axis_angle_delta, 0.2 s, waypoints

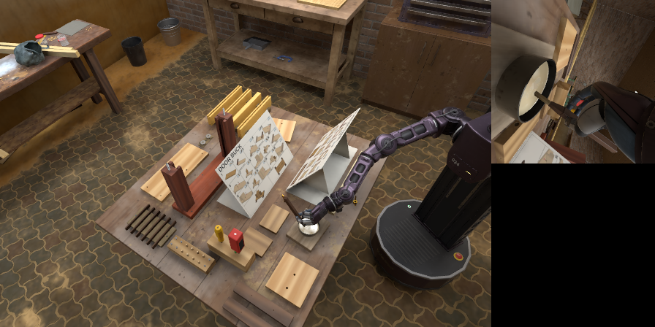R 795 -147 98, 67 -62 -41, 71 70 8, 8, tips 10 30 103, 21 50 104, 1 52 104, -8 34 48, -16 30 49. Base. Camera 1190 381 1232, -22 -60 -77, -90 42 -8

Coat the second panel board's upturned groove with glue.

position: -0.3 2.4 0.1; rotation: -0.26 -0.90 0.34 0.2; gripper: 0.0; thumb: 0.4 3.0 -1.7; index: -0.4 -1.6 -0.7; middle: 0.3 -1.5 -0.8; ring: 0.0 0.0 0.0; little: 0.1 0.1 0.0
base: 0.0 0.0 0.0
